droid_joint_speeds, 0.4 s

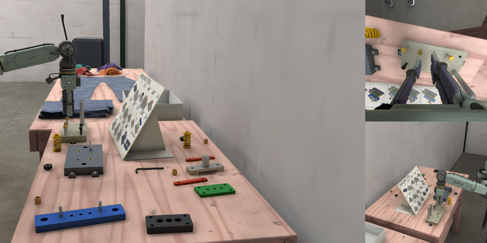R joints -94 105 75 95 -108 -103 -3, 584 347 110, 0 -1 -100, 3 100 -1, 22. Torso joints 601. Base. Camera 345 -1299 497, 40 88 -25, 91 -40 4

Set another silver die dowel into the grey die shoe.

[-0.02, -0.08, 0.06, -0.08, 0.10, 0.03, 0.13, 0.82, 0.003, 0.000, 0.000, 0.000]
